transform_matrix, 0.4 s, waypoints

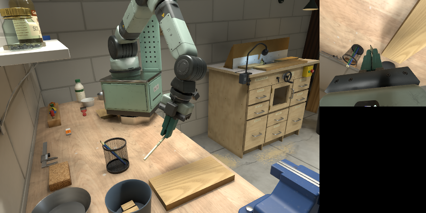R 372 297 1015, 9 -35 -93, 25 91 -32, 7. Camera 958 494 1343, -88 -32 -35, -32 95 -7
matrix: -0.964 0.248 0.093 0.372 0.201 0.915 -0.350 0.297 -0.172 -0.319 -0.932 1.015; gripper: 0.007

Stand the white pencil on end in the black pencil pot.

matrix: -0.985 -0.157 -0.066 0.366 -0.111 0.887 -0.448 0.236 0.129 -0.434 -0.891 1.067; gripper: 0.000
